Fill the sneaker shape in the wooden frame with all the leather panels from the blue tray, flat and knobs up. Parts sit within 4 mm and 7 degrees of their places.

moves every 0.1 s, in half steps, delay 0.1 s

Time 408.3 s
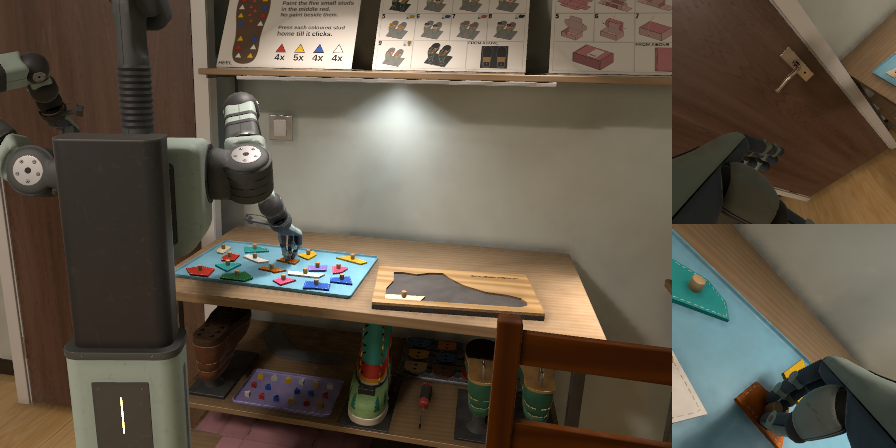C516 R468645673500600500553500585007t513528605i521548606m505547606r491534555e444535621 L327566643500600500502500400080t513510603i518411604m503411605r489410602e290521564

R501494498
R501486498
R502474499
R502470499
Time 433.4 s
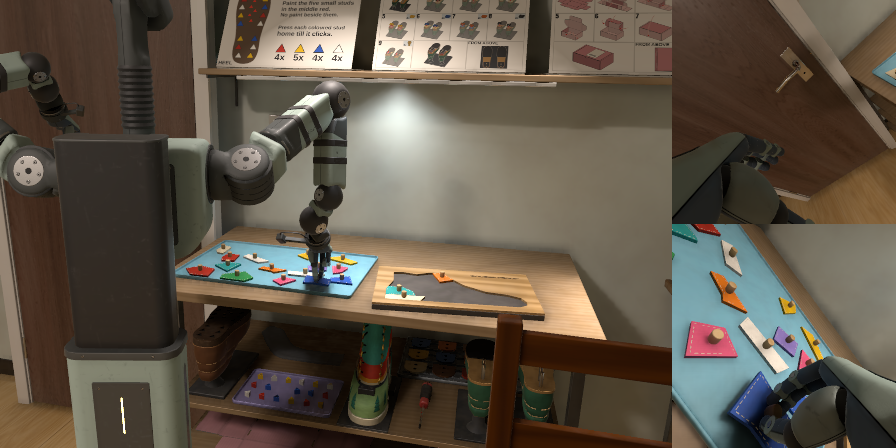C516 R492640621500600500521500598008t512526604i520547605m505547605r491534553e498526602 L327566643500600500502500400080t513510603i518411604m503411605r489410602e290521565

hold
hold
R499492498
R502482499
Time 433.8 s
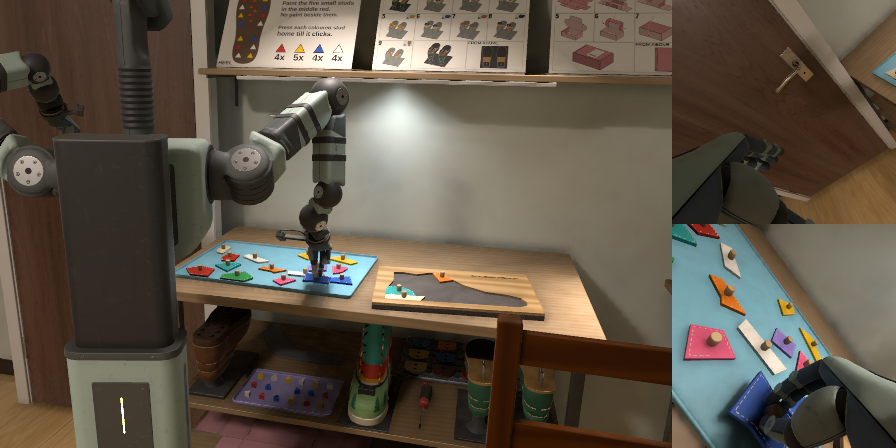C516 R492640621500600500521500598008t512526604i520547605m505547605r491534553e498525602 L327566643500600500502500400080t513510603i518411604m503411605r489410602e290521565

R507472504500502500500
R517466514500508500500
R543474537500518500500
R573484561498530501500
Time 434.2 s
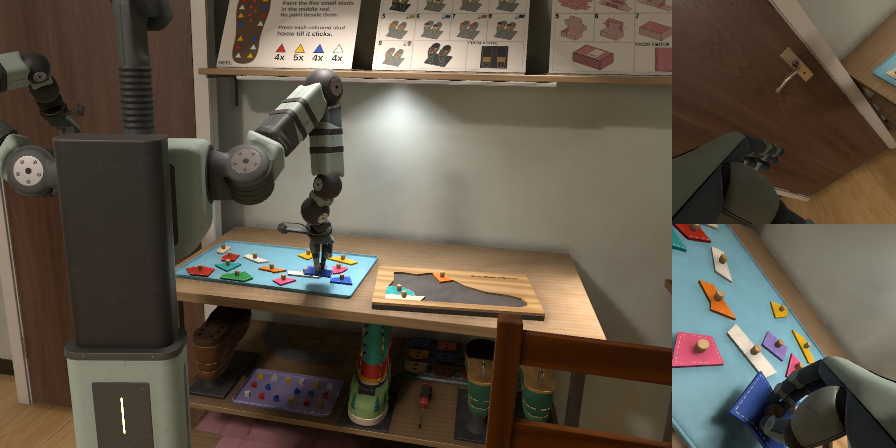C516 R494634623500600500524500597008t512526604i520547605m505547605r491534553e493518601 L327566643500600500502500400080t513510603i518411604m503411605r489410602e290521565

R607492582498542501500e458502527
R631498594499552498500e482522529
R644500588499558498500e502538529
R646500573500560500500e516548526
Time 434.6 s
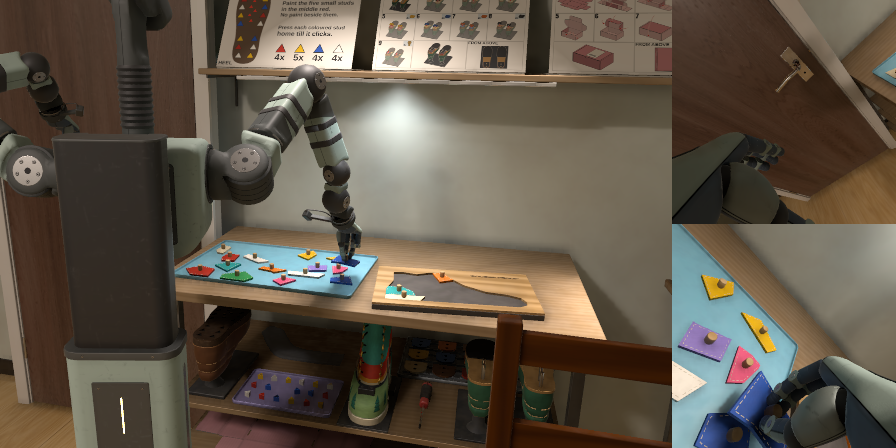C516 R515632640499600499551501586008t512526604i520547605m505547605r491534553e485519606 L327566644500600500502500400080t513510603i518411604m503411605r489410602e290521565

R635498546500562500500e525548520
R617500521499562498500
R595500496499562498500
R573498473499562498500
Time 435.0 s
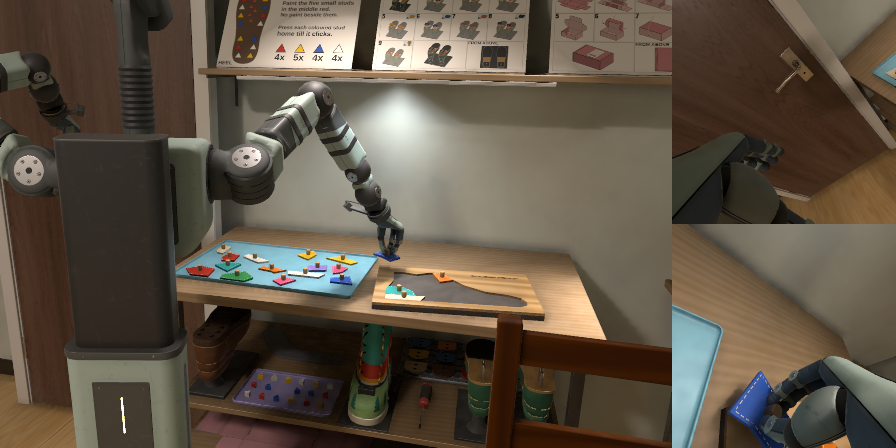C516 R544632651499600499583502555008t512526604i520547605m505547605r491534553e489528610 L327566643500600500502500400080t513510603i518411604m503411605r489410602e290521565

R546498451499562498500
R522498435498562499500
R499500421498560499500
R483500417498556499500
